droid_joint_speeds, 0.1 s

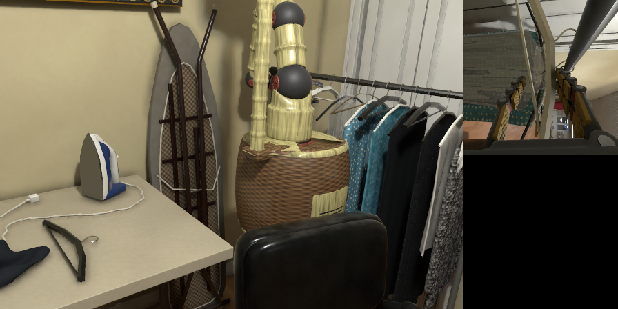R joints 23 25 22 115 -64 89 -106, 251 -361 393, -73 -67 -15, -12 -10 99, 59. Torso joints 297. Camera -987 1000 699, 76 -57 -32, -59 -81 4

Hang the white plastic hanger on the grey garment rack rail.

[-0.01, -0.03, -0.02, 0.01, 0.01, 0.02, -0.03, 0.62, 0.000]
